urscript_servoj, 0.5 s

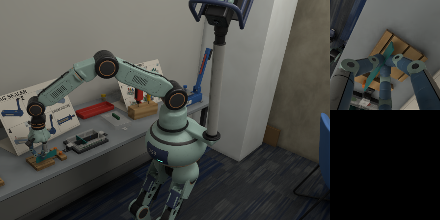R joints 29 51 71 5 52 55, 527 -305 64, 0 0 -100, 6 -100 0, 0, tips 0 -10 146, 5 4 146, -6 4 146. Torso joints 283. Base. Camera 1103 882 920, -70 -57 -43, -66 75 8
servoj([0.5085, 0.8836, 1.2449, 0.0789, 0.9010, 0.9523])
rq_move(255)
set_thumb([0.000, -0.010, 0.146])
set_index([0.005, 0.004, 0.146])
set_middle([-0.006, 0.004, 0.146])
set_torso([0.283])
set_base([0.000, 0.000, 0.0000])

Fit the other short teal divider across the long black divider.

servoj([0.6196, 0.6599, 1.6959, 0.0993, 0.6707, 0.2456])
rq_move(245)
set_thumb([0.000, 0.005, 0.138])
set_index([-0.012, -0.008, 0.133])
set_middle([0.012, -0.007, 0.133])
set_base([0.000, 0.000, -0.0002])
